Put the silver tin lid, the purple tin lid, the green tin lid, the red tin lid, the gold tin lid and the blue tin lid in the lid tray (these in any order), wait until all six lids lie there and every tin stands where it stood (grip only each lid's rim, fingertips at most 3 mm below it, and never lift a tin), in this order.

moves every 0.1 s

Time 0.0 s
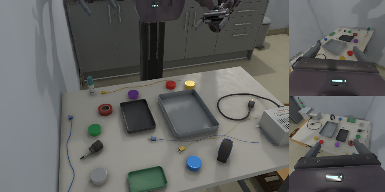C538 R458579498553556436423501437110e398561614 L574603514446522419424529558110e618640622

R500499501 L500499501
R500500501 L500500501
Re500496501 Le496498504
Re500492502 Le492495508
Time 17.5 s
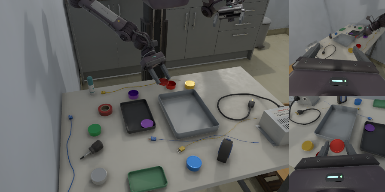C538 R522649469546562436419498441051e424571535 L600603527461522410415529544110e609625651

R469493457502512504500
R469494456502512504500
R469496457502512504500
R470498457503511503500e512499487
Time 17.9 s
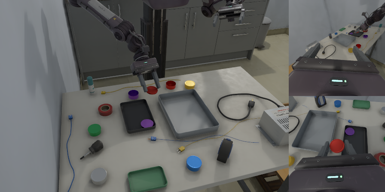C538 R508646449530566431410495456051e425570532 L600603527461522410415529544110e609625651

R470501457503511503500e514500485
R471503457502511503500e516502484
R473506458502510503500
R477508463502507502500
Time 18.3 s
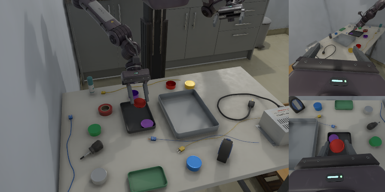C538 R495648429516570431405493471051e432570526 L599603527461522410415529544110e609625651

R483511470501505501500
R489512480500504501500
R496510489
R499507495
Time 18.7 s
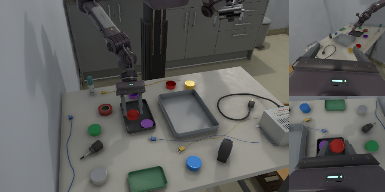C538 R490653419512571431403492476051e438573522 L599603527461522410415529544110e609625651

hold
hold
hold
R501501498502500502500
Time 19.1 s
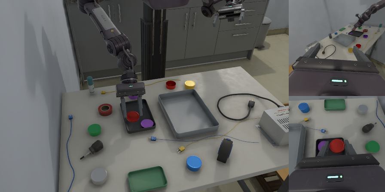C538 R490655418511571431403492476051e439574521 L599603527461522410415529544110e609625651

R502504495505500503500
R503505495507500505500
R501507496507500506500
R501507498507500505500
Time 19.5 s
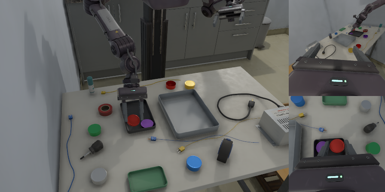C538 R491658415506579438404487475051e446574517 L600603527461522410415529544110e609625651

R501508500506501505500
R501508501504501504500
R500508501502500502500
R499506501
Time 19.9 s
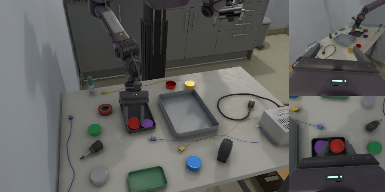C538 R491662415502582443405484475051e452576514 L600603527461522410415529544110e609625651

R500504501
R500502502
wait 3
R500499501500500500514
R500499501500500500506
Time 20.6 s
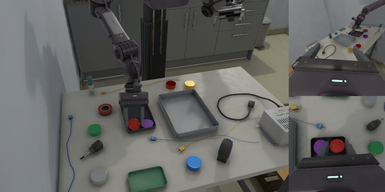C538 R491663415502582443405484475051e452576514 L600603527461522410415529544110e609625651

hold
hold
hold
hold
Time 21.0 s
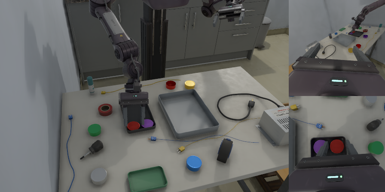C538 R491663415502582443405484474057e452576514 L600603527461522410415529544110e609625651

R500495501
R500488501
R504481506499499500500
R510477514499498499500
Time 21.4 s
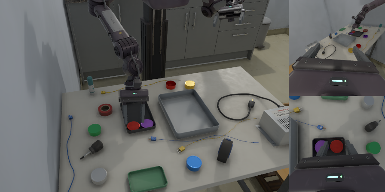C538 R491660415502582442405484474057e450574515 L600603527461522410415529544110e609625651

R518476523498496498500
R527479533496493497500
R532484540495491496500
R534488544495489495500
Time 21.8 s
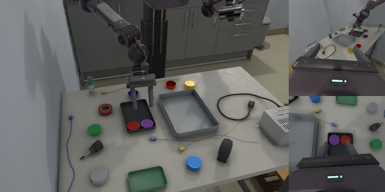C538 R500651427510579439407486467057e440571520 L600603527461522410415529544110e609625651

R535490544495488494500e481496513
R535493544495488493500e484497512
R535494544495487493500e487499511
R535496545495487493500
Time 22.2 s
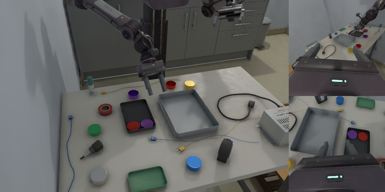C538 R517647449530571437414492450057e432570526 L600603527461522410415529544110e609625651

R536496544496487493500
R537497545496487493500
R536499545496487493500
R536501544497488493500
